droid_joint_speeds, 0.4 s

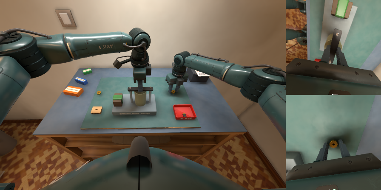R joints 80 27 -91 61 85 -81 -160, 586 -201 32, 0 0 -100, 25 -97 0, 35. L joints 96 12 -95 81 -83 87 158, 484 1 154, 0 0 -100, 100 -1 0, 21. Torso joints 416. Base. Head -1 46. Camera 110 -2 495, 69 -2 -72, -2 -100 0

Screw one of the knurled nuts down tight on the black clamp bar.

[-0.01, -0.01, 0.00, -0.01, 0.00, 0.01, -0.01, 0.68, -0.01, 0.00, -0.01, -0.01, 0.00, -0.01, 0.00, 1.00, 0.000, 0.000, 0.000, 0.000, 0.00, 0.00]
